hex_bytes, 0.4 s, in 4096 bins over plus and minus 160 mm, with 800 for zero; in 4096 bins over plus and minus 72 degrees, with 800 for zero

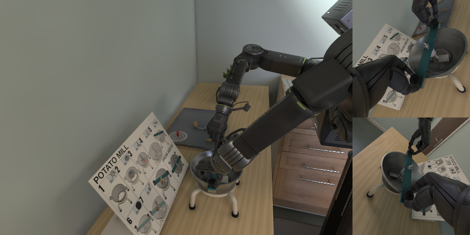R 134 505 713, 0 100 3, -61 2 -79, 11, tips 11 24 104, 13 57 105, 5 37 57, -8 33 52, -17 33 47. L 74 504 510, -1 100 0, 57 1 -82, 13, tips 13 -20 104, 13 -53 106, 6 -37 58, -9 -34 51, -18 -34 47. Base. Camera 1498, -3 47 88, 100 7 0

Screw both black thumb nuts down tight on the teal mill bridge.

7FB8087FC7F27FCBA6FFF80F7EF8028018067F98018017DF8017FF7E37FA8087E87FE80A809801808BA5FF28008008007FE7E78088017FF7D98018017EE7F98077ED800800800
